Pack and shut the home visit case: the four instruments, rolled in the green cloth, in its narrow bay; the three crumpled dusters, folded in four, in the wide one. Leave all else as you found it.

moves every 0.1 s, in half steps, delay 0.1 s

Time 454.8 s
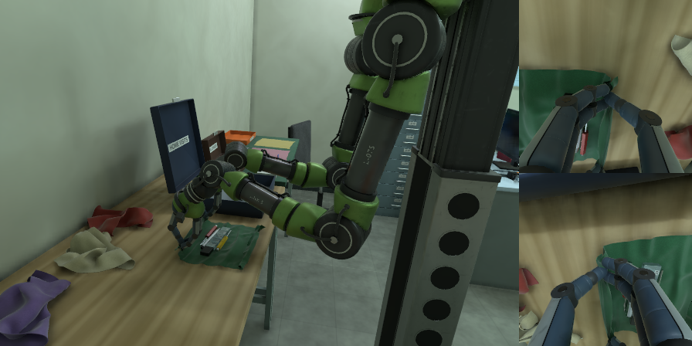C518 R459622505489599502598512483000t500494645i512503647m488502647e568581507 L451622456488599502402488517000t500507645i512497647m488499646e548581408

R466522505498500486500 L466522506498500486500
R470520505498500486500 L470520505498500486500
R478514505499500490500 L478514503499500490500
R484510503 L484508503499500492500
R494504500499500496500 L492504501
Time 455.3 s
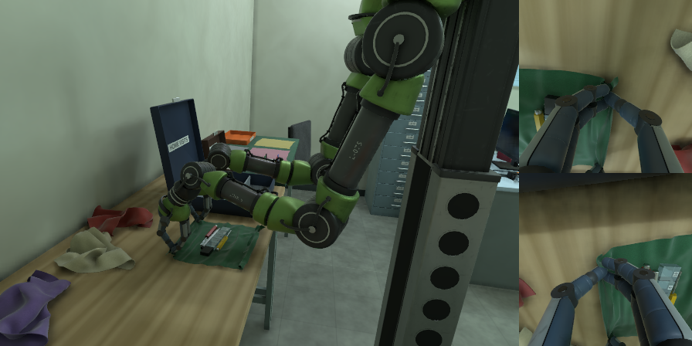C518 R452626506499600500599501483000t500494645i512503647m488502647e556579507 L444626457498600499401498517000t500507645i512497647m488499646e538578413

R497500499
hold
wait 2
Lt500470481
Lt500476486i500518490m500516490
Lt500493495i500503496m500501497
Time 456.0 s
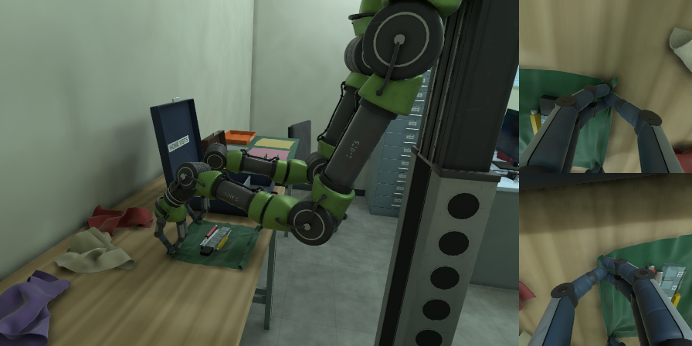C518 R451627506501600500599499483000t500494645i512503647m488502647e554578507 L442627457500600500401500517000t500507645i512497647m488499646e536577414

Lt500508500i500489500m500487500
Lt500511501i500487500m500485501
Lt500514502i500486501m500484501
Lt500507501i500492501m500491501
Li500497500m500497500
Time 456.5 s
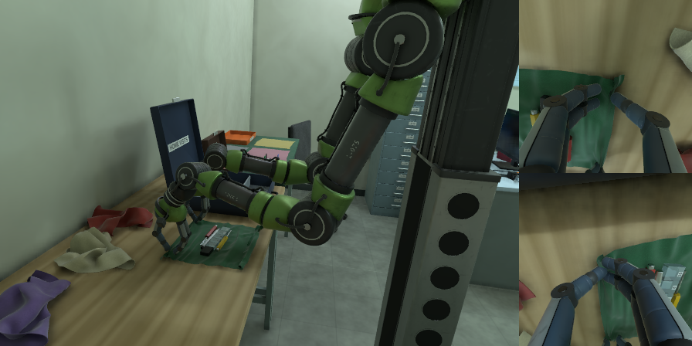C518 R451627506501600500599499483000t500494645i512503647m488502647e554578507 L443627457500600500401500517019t500519646i512483647m488482646e536577413

hold
Lt500499500m500501500
hold
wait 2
L502496499t500505500i500496500m500496500
L502492499t500509500i500491500m500491500
